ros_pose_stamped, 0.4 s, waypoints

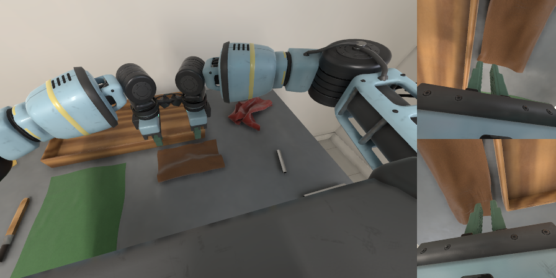R 514 -68 86, -1 0 -100, 100 -1 -1, 16. L 515 61 86, 0 0 -100, -100 1 0, 15. Base. Head -14 52. Camera 161 -19 498, 60 -15 -78, -25 -97 0
right_pose: {position: {x: 0.5141, y: -0.0676, z: 0.0860}, orientation: {x: -0.710, y: -0.704, z: 0.000, w: 0.004}}
right_gripper: {position: 0.0160}
left_pose: {position: {x: 0.5145, y: 0.0611, z: 0.0865}, orientation: {x: 0.702, y: -0.712, z: 0.000, w: 0.002}}
left_gripper: {position: 0.0155}
base: {forward: 0.0000, left: 0.0000, turn_left: 0.000}
head: {pan: -0.250, tilt: 0.901}

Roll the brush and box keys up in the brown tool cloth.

right_pose: {position: {x: 0.5100, y: -0.0677, z: 0.0850}, orientation: {x: -0.710, y: -0.704, z: -0.004, w: 0.006}}
right_gripper: {position: 0.0560}
left_pose: {position: {x: 0.5108, y: 0.0580, z: 0.0854}, orientation: {x: 0.702, y: -0.712, z: -0.001, w: 0.003}}
left_gripper: {position: 0.0555}
base: {forward: 0.0001, left: 0.0000, turn_left: 0.000}
